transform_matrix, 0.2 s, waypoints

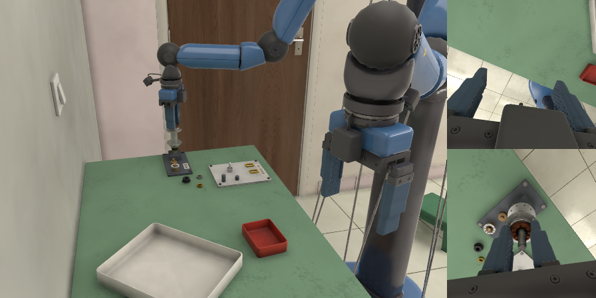R 512 -413 136, 0 0 -100, -71 -71 0, 27. L 596 456 327, 0 0 -100, 0 -100 0, 94. Base. Camera 988 793 631, -44 -80 -42, -88 48 0
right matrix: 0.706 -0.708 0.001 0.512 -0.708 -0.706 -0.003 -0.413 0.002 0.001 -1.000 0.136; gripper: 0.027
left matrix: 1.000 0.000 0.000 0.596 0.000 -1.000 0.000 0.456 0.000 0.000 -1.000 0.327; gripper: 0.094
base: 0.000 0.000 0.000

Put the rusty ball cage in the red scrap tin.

right matrix: 0.706 -0.708 0.000 0.512 -0.708 -0.706 -0.003 -0.413 0.002 0.002 -1.000 0.136; gripper: 0.022
